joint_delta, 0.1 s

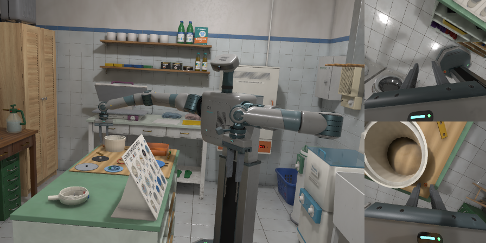R joints 111 89 -130 53 -78 75 -98, 345 -895 50, 0 0 -100, 87 -50 0, 30. L joints 109 75 -101 128 -82 93 -136, 437 392 201, 0 0 -100, -17 -99 0, 44. Torso joints 734. Base. Camera 1413 1141 640, -66 -73 -18, -75 66 5

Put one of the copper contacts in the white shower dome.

R493497495496510492496500 B500500500
